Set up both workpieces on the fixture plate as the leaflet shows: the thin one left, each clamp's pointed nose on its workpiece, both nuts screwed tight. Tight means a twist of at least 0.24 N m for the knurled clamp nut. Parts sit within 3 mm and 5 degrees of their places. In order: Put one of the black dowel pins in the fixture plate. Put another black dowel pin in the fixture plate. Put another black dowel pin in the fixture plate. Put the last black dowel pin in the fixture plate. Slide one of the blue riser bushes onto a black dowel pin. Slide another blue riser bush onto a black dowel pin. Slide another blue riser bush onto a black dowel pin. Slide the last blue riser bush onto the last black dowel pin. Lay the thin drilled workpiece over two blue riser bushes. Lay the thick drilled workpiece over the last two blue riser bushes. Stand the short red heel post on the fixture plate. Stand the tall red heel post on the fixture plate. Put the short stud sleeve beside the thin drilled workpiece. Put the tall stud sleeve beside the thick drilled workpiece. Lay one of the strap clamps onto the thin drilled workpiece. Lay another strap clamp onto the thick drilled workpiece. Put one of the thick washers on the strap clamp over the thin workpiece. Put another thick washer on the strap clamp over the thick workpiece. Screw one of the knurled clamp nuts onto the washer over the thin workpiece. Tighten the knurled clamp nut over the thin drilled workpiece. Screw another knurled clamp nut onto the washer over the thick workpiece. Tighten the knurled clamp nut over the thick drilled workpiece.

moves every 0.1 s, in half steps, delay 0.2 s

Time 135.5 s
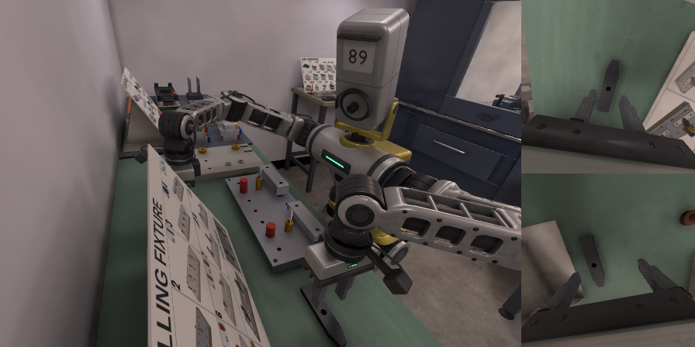C530 R456605387500600500462500592102e480557455 L537605321500600500407500462042e607555305

R502516499 L500518500
R502536499500500500494e496508505 L500536500500498500494
R500546500 L500546500e498520492
R500542500 L501544502e498524492
R500532500 L500534500e496524493
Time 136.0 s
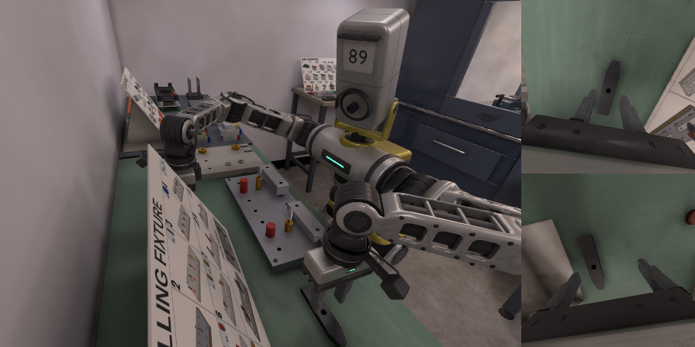C530 R456609387500600500462500592097e479558455 L537609321500600500408500462036e607556304

R498520501 L498520501e497518495
R500512500 L500510500
R500506500 L500504500
R500502500
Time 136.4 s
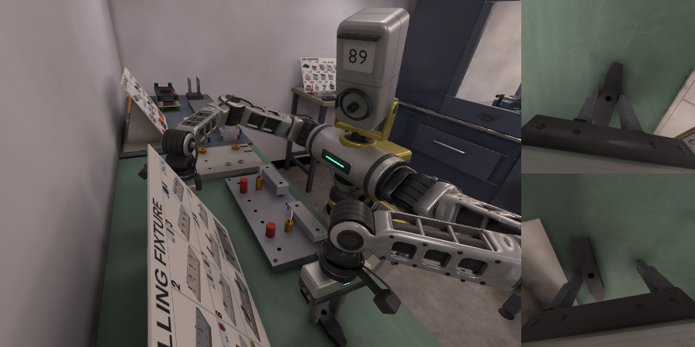C530 R456616387500600500462500592096e478560455 L537616322500600500408500461036e607561303

R500500500500500500460 L500502500500500500476
R500500500500500500460
R500500500500500500460
R499500503500500500460
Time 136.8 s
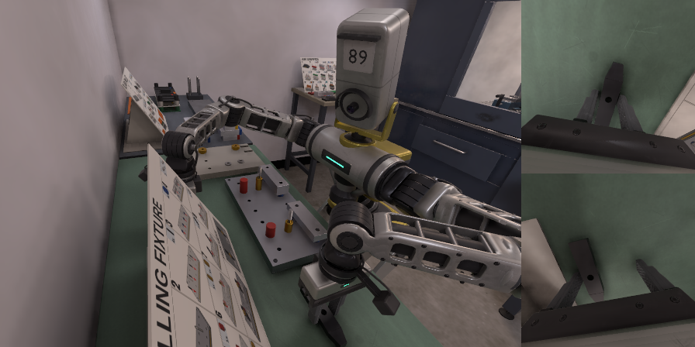C530 R456617387500600500462500592085e478561455 L537617322500600500408500461036e607561303

R499500503500500500460
R500500500500500500485
R500496500 L500496500
R500476500 L501476502
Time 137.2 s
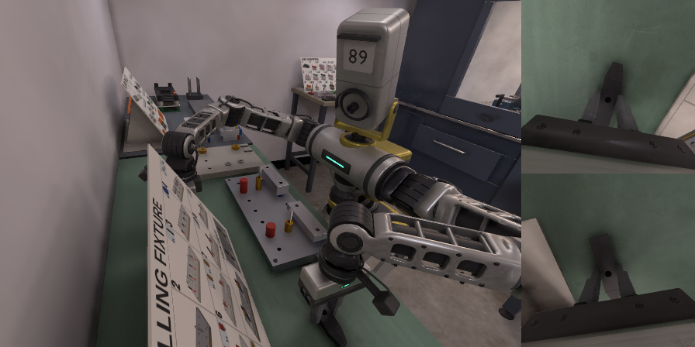C530 R456617387500600500462500592027e478561456 L537617322500600500408500462028e607562303

R502448499 L501450502
R505420502 L498424505500496500500
R511404508 L495408512500490500500
R525404518 L492408532500474500500e482452517
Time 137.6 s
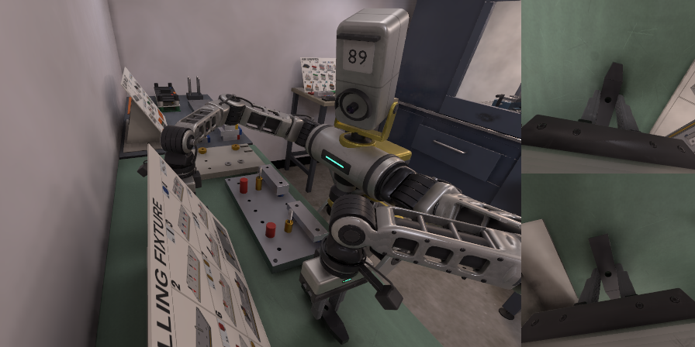C530 R456612387500600500462500592027e479559455 L537612322500600500408500461028e607560303

R545416528 L490422549500456500500e477444521
R562438540 L485448562500446500500
R574458547e508470562 L483472570500440500500
R581478554e508476566 L484488572500438500500
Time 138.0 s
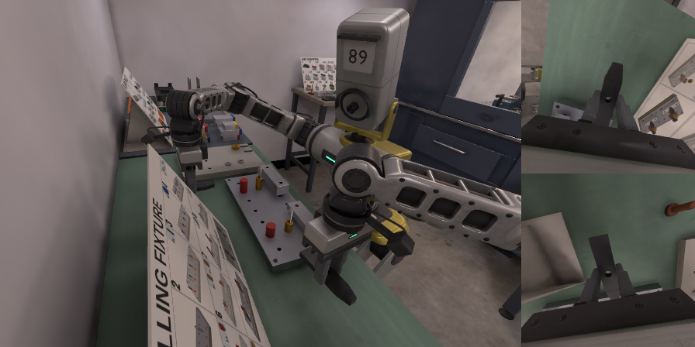C530 R462593391500600500462500592027e482550459 L535593328500600500417500444028e603551306

R585490557e508482566 L483494570500438500500
R586496556e508488562 L483498570500438500500
R585500554e509490556 L484500572500438500500
R583500553e511492551 L486500571501438502500
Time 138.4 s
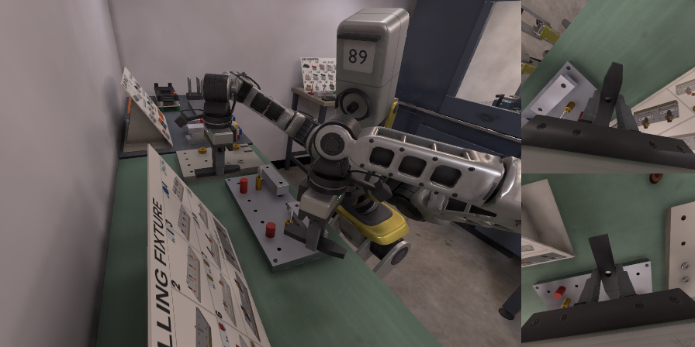C530 R479587402499600500462500592027e483544473 L532590343500600500451500413028e596541312

R578500549e512494544 L485498569501438502500
R567502541e512494535 L484498567500438500500
R552506534e508496528 L484498563500442500500
R534508521e504498516 L487502552501452502500
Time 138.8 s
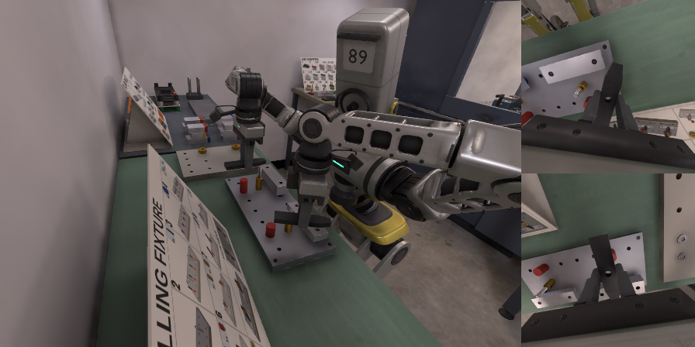C530 R497587414499600500462500592027e486542484 L528590359500600500496500400028e588532320

R519508510 L490504541501464502500
R509506504 L493506526500476500500
L495506516500486500500
L498506505
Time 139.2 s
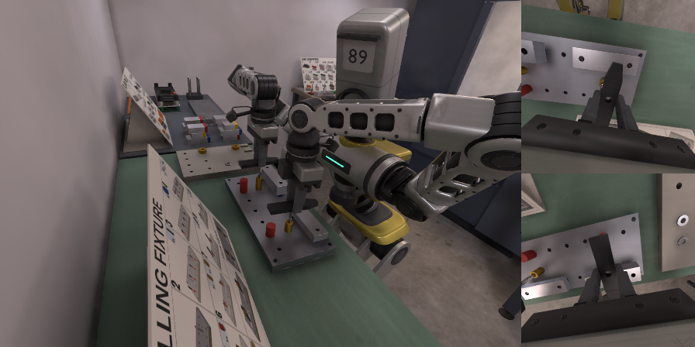C530 R505589419500600500462500592027e487542488 L525591371500600500532500405028e583525329

hold
hold
hold
R500506500500502500500 L501506502
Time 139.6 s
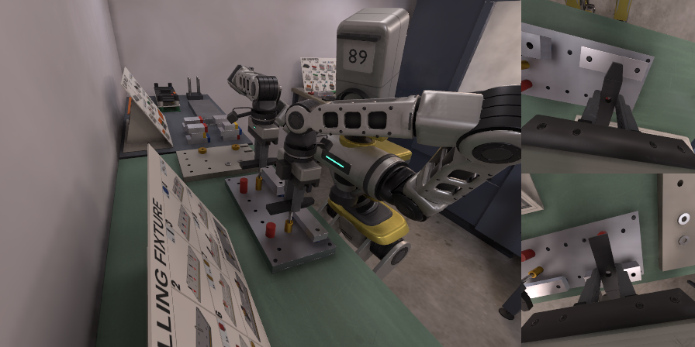C530 R505589419500600500462500592027e487542488 L525592373500600500538500408028e581524331

R499514498 L501514502500498500500
R500518500 L500518500
R500522500 L500520500
R500530500 L500530500
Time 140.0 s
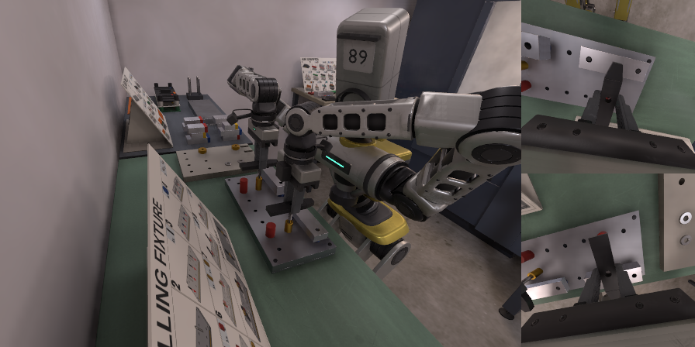C530 R505591419500600500463500593027e486543488 L525594373500600500539500408028e581524331

R500538500 L500538500
R500530500 L500532500e492502502
R500518500 L500518500
hold
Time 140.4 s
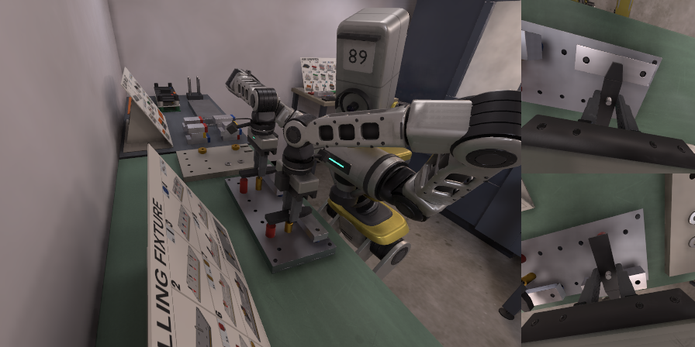C530 R505598419500600500463500593027e484545488 L524601373500600500539500408028e578525330

hold
hold
R500502500500500500515 L500502500500500500514
R500502500500500500508 L500502500500500500508
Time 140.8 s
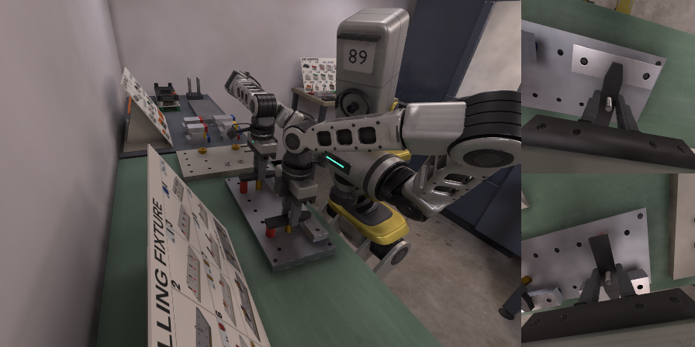C530 R505600419500600500463500593027e484546488 L524603373500600500539500408028e578525330

hold
hold
hold
hold
hold
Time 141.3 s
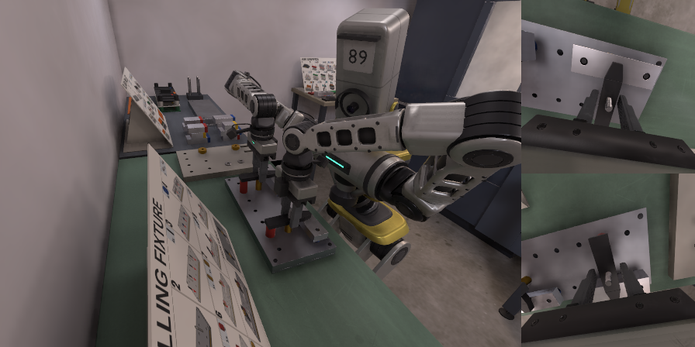C530 R505600419500600500463500593042e484546488 L524603373500600500539500408036e578525330

hold
R502486499 L500486500
R500464500e510482506 L500464500
R500436500e516472505 L501438497
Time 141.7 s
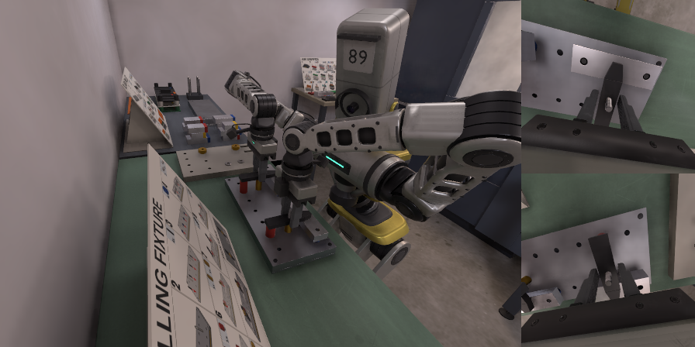C530 R505600419500600500463500593035e484546488 L524603373500600500539500408036e578525330

R501414502e520468503 L503416494e526496493
R489418517500500500500 L514416475e532510474
R468444546 L527436445e547520461
R450472572 L536460422e554536449
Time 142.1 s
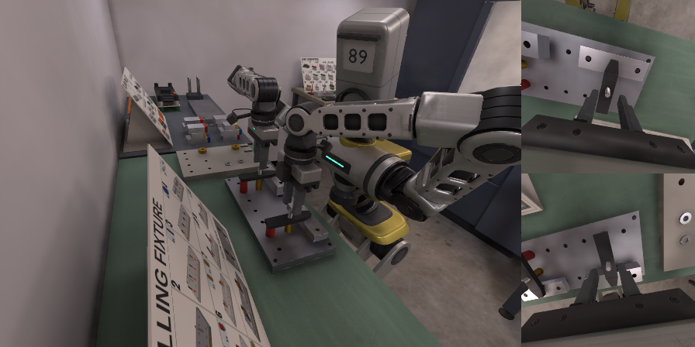C530 R505587419500600500463500593035e487541488 L525591372500600500539500408036e582524330

R444490582 L540480413e555550441
R440496584500500500504 L542494408500500500506e558552447
R440500584 L543498407e562548456
R443508585 L545500406499500498500e560548464
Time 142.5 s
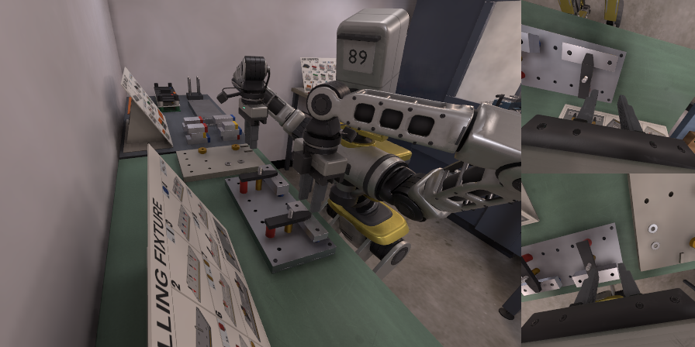C530 R496579433500600499463501593035e489546501 L532580357500600500539500408036e593532319

R444520582 L543502407e556552468
R451542569 L543502407e552552475
R462566552 L543502407e551552480
R477574533 L542504408e543550484
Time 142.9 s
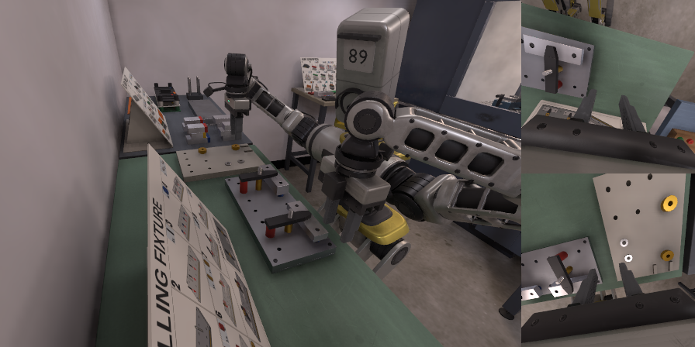C530 R483581451500600499462501593039e493556516 L542580337500600501539501408042e607543311

R488566516 L541506410e538548487
R497550506 L537510421
R499534503 L528518438
R498518501 L519522458
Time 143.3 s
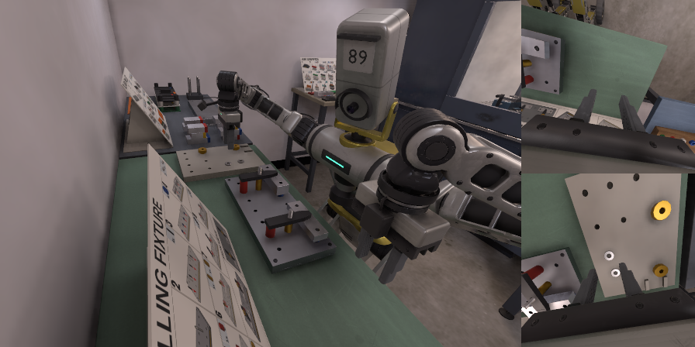C530 R477595459500600499463501593039e496566524 L551580317500600501539501408042e617554307

R500508500 L509520479
L502514492
hold
L500502500
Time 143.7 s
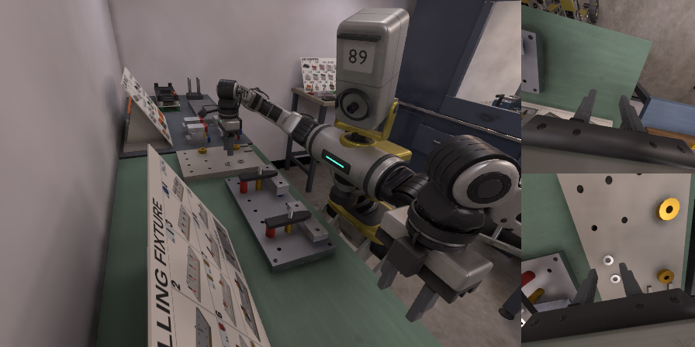C530 R477600459500600500462500593039e497568525 L556584308500600500539500408042e621561306

R500498500500498500500
hold
hold
R499518498
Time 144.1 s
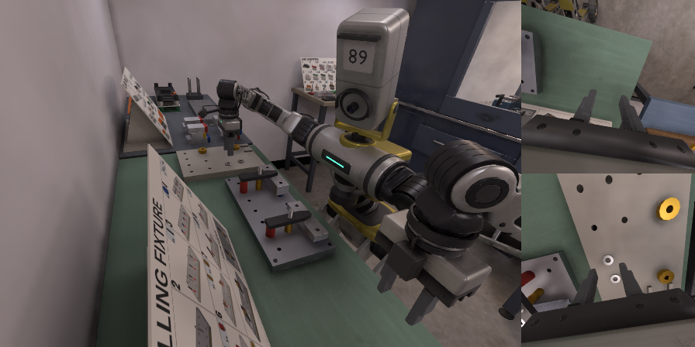C530 R477600459500600500462500592039e497568525 L556585307500600500539500408042e621561306

R499538498
R498546501
R498544501500500500493
R500534500
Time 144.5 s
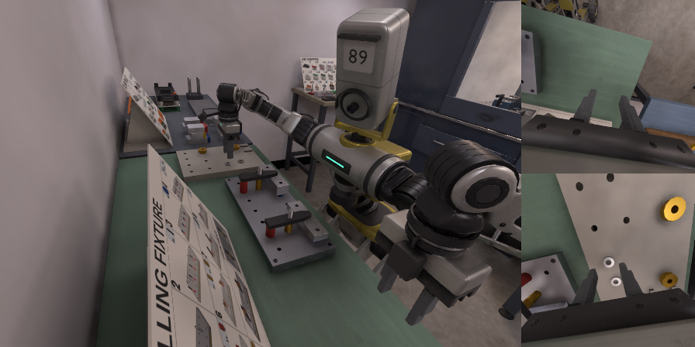C530 R477604459500600500462500592039e497569525 L556585307500600500539500408042e621561306

R500520500
R500510500
R500506500
hold
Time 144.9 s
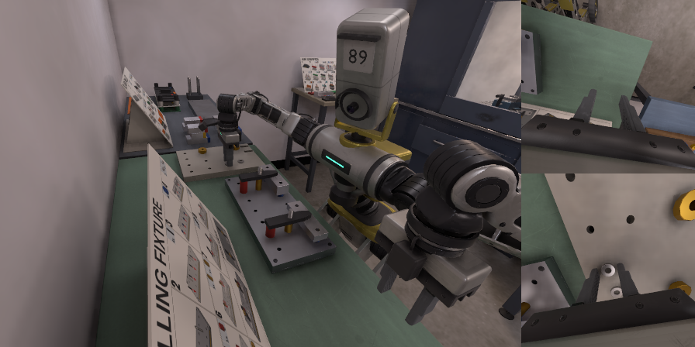C530 R477611459500600500462500592032e497572526 L556585307500600500539500408042e621561306

hold
R500500500500500500477
hold
hold
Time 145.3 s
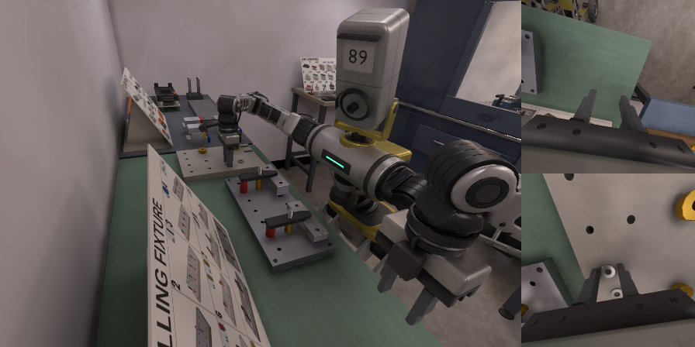C530 R477612459500600500462500592032e497572527 L556585307500600500539500408042e621561306

hold
R500496500
R502476499
R503450496
R507426487
